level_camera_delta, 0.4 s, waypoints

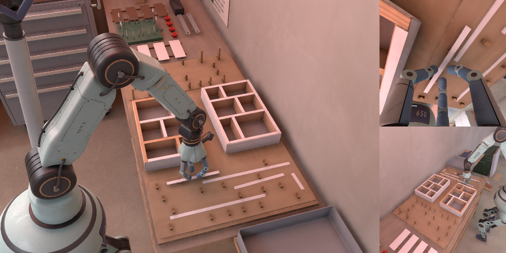R 8 1027 765, 3 99 -13, 26 -14 -96, 22, tips 0 -20 147, 16 10 147, -17 9 147. Base. Camera 1079, 0 72 70, 100 0 0

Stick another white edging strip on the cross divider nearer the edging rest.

R500502499502500500499t500502499i498499499m502499500 B500500500
